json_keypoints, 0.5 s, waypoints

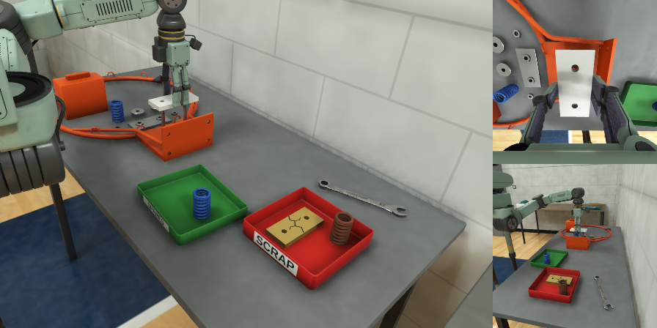R 647 241 144, 0 1 -100, 0 -100 -1, 55. Base. Camera 150 -565 536, 59 60 -54, 74 -67 7
{"arm": {"points": [646.6, 240.1, 264.1, 646.7, 278.3, 144.3, 647.0, 203.3, 143.9]}, "base": [0.0, 0.0, 0.000]}

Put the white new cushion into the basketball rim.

{"arm": {"points": [646.8, 241.9, 219.5, 646.6, 274.4, 99.4, 646.9, 208.8, 99.5]}, "base": [0.1, 0.0, 0.000]}
